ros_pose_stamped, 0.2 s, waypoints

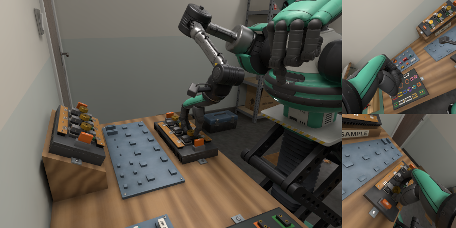R 429 -60 73, 0 -2 -100, 25 -97 2, 22, tips 15 28 124, 24 66 125, 6 64 125, -10 42 56, -22 42 51. L 432 243 305, 0 0 -100, -100 1 0, 0, tips 21 -44 81, 17 -48 125, 6 -43 74, -10 -40 66, -22 -38 60. Base. Camera 736 500 387, -36 -85 -38, -92 39 0
right_pose: {position: {x: 0.4290, y: -0.0599, z: 0.0731}, orientation: {x: 0.992, y: 0.128, z: 0.000, w: 0.012}}
right_gripper: {position: 0.0217}
right_thumb: {thumb_x: 0.0151, thumb_y: 0.0283, thumb_z: 0.1243}
right_index: {index_x: 0.0236, index_y: 0.0657, index_z: 0.1250}
right_middle: {middle_x: 0.0058, middle_y: 0.0643, middle_z: 0.1246}
right_ring: {ring_x: -0.0101, ring_y: 0.0422, ring_z: 0.0562}
right_little: {little_x: -0.0217, little_y: 0.0416, little_z: 0.0511}
left_pose: {position: {x: 0.4315, y: 0.2434, z: 0.3053}, orientation: {x: -0.702, y: 0.712, z: -0.001, w: 0.001}}
left_gripper: {position: 0.0000}
left_thumb: {thumb_x: 0.0208, thumb_y: -0.0437, thumb_z: 0.0806}
left_index: {index_x: 0.0172, index_y: -0.0479, index_z: 0.1246}
left_middle: {middle_x: 0.0061, middle_y: -0.0433, middle_z: 0.0741}
left_ring: {ring_x: -0.0099, ring_y: -0.0400, ring_z: 0.0665}
left_little: {little_x: -0.0224, little_y: -0.0384, little_z: 0.0600}
base: {forward: 0.0000, left: 0.0000, turn_left: 0.000}

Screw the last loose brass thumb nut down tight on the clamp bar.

right_pose: {position: {x: 0.4289, y: -0.0618, z: 0.0728}, orientation: {x: 0.949, y: 0.315, z: 0.002, w: 0.007}}
right_gripper: {position: 0.0255}
right_thumb: {thumb_x: 0.0160, thumb_y: 0.0270, thumb_z: 0.1244}
right_index: {index_x: 0.0236, index_y: 0.0687, index_z: 0.1250}
right_middle: {middle_x: 0.0058, middle_y: 0.0660, middle_z: 0.1248}
right_ring: {ring_x: -0.0105, ring_y: 0.0418, ring_z: 0.0568}
right_little: {little_x: -0.0213, little_y: 0.0416, little_z: 0.0511}
left_pose: {position: {x: 0.4311, y: 0.2428, z: 0.3056}, orientation: {x: -0.702, y: 0.712, z: -0.001, w: 0.001}}
left_thumb: {thumb_x: 0.0212, thumb_y: -0.0438, thumb_z: 0.0805}
left_index: {index_x: 0.0170, index_y: -0.0480, index_z: 0.1247}
left_middle: {middle_x: 0.0061, middle_y: -0.0433, middle_z: 0.0740}
left_ring: {ring_x: -0.0099, ring_y: -0.0400, ring_z: 0.0664}
left_little: {little_x: -0.0224, little_y: -0.0384, little_z: 0.0599}
base: {forward: -0.0001, left: 0.0000, turn_left: 0.000}
